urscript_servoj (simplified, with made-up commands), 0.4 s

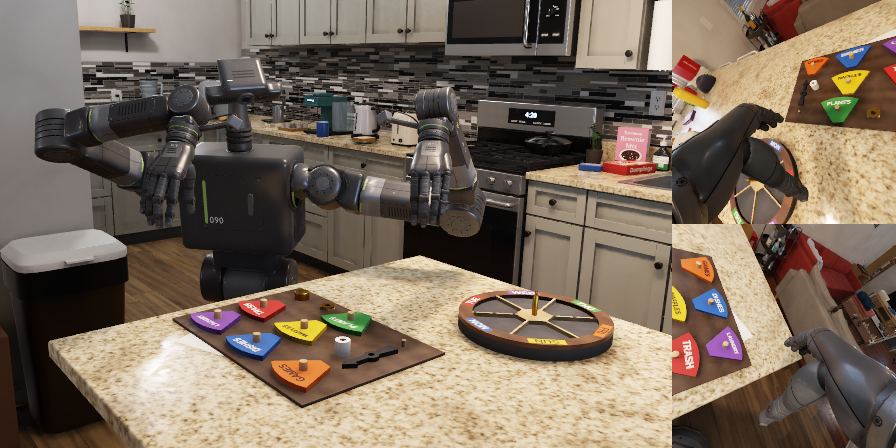R joints 120 16 -78 104 -100 101 -94, 436 20 193, 0 0 -100, 100 0 0, 96, tips 15 -12 123, 21 106 124, 4 106 125, -13 107 122, -28 104 102. L joints 27 81 33 110 88 -108 16, 343 474 202, 0 0 -100, -100 0 0, 96, tips 15 12 123, 21 -106 124, 4 -106 125, -13 -107 122, -28 -104 102. Torso joints 225. Base. Camera 1620 566 484, -95 -19 -23, -20 98 1
right: servoj([2.1017, 0.2725, -1.3640, 1.8115, -1.7435, 1.7626, -1.6417])
right: rq_move(0)
right: set_thumb([0.015, -0.012, 0.123])
right: set_index([0.021, 0.106, 0.124])
right: set_middle([0.004, 0.106, 0.125])
right: set_ring([-0.013, 0.107, 0.122])
right: set_little([-0.028, 0.104, 0.102])
left: servoj([0.4691, 1.4173, 0.5722, 1.9283, 1.5301, -1.8929, 0.2872])
left: rq_move(0)
left: set_thumb([0.015, 0.012, 0.123])
left: set_index([0.021, -0.106, 0.124])
left: set_middle([0.004, -0.106, 0.125])
left: set_ring([-0.013, -0.107, 0.122])
left: set_little([-0.028, -0.104, 0.102])
set_torso([0.225])
set_base([0.000, 0.000, 0.0000])

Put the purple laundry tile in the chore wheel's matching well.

left: servoj([0.4683, 1.4173, 0.5718, 1.9274, 1.5295, -1.8921, 0.2862])
left: rq_move(66)
left: set_index([0.016, -0.106, 0.124])
left: set_middle([0.006, -0.043, 0.079])
left: set_ring([-0.010, -0.040, 0.070])
left: set_little([-0.021, -0.037, 0.074])
set_base([0.000, 0.000, 0.0001])
